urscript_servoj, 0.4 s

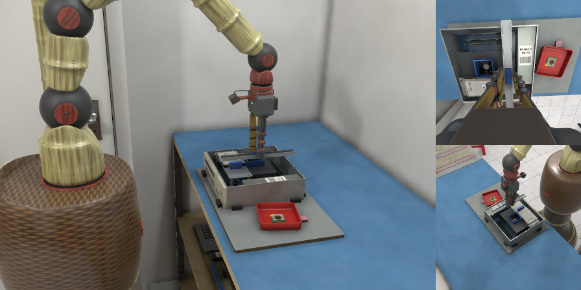R joints -5 8 33 95 0 44 3, 559 49 148, 0 -1 -100, 4 -100 1, 20. Torso joints 250. Camera 184 -1145 686, 19 90 -39, 98 -20 1
servoj([-0.0911, 0.1322, 0.5798, 1.6560, -0.0071, 0.7684, 0.0522])
rq_move(217)
set_torso([0.250])

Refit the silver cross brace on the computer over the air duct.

servoj([-0.0956, 0.1634, 0.6109, 1.6557, 0.0026, 0.7012, 0.0536])
rq_move(234)
